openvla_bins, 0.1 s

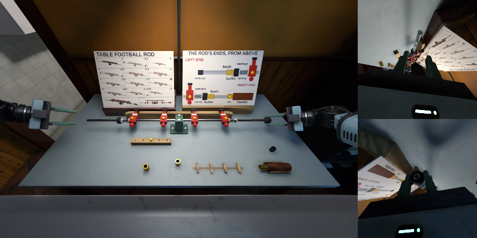R 470 7 623, -70 8 71, 0 99 -11, 31. L -484 -7 546, 71 9 70, 0 -99 13, 44. Base. Head 0 46. Camera 1431, 0 -69 -72

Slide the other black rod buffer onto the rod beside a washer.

110 128 128 128 128 128 1 128 128 128 128 128 128 102 128 128 128 128 128
